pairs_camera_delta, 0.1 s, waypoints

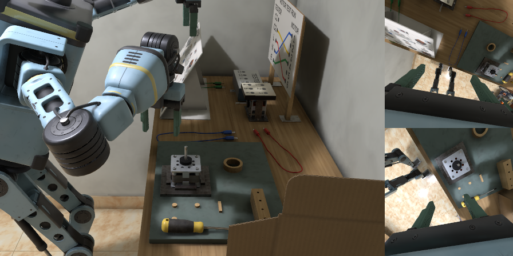R -79 1 1046, -2 87 49, 97 14 -20, 70. L -9 -322 1327, -3 88 48, 19 48 -86, 110. Base. Camera 734, 3 -88 -48

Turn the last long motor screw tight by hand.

done
